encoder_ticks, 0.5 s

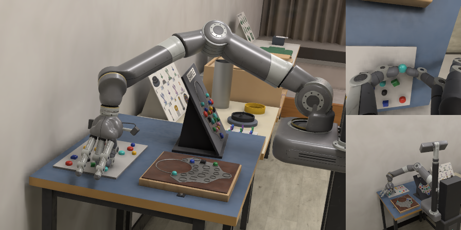R joints 2 62 50 73 -61 71 -61, 672 325 857, 0 14 -99, 0 99 14, 15, tips 0 -22 158, 30 122 159, 0 16 160, -30 121 160. Torso joints 721. Camera 74 1777 1525, 24 -93 -29, -96 -28 8
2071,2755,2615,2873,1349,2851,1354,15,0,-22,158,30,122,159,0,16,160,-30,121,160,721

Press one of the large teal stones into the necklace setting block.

2130,2665,2661,3016,1367,2825,1425,0,0,-21,157,30,117,163,0,14,159,-30,112,167,722
